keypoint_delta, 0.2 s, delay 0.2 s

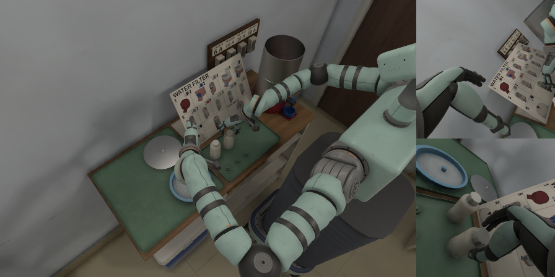R 100 961 671, 0 100 0, -100 0 5, 48, tips 12 9 105, 18 70 105, 4 69 105. L -51 735 489, -5 87 49, 11 49 -86, 81, tips 13 11 103, 18 -89 104, 4 -89 105. Base. Camera 1870, 0 83 55, 100 0 0

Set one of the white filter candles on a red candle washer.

R499501499491499502510499501t500505500i500495500m500495500 L500500500501500500501500500t500500500i500500500m500500500 B500500500
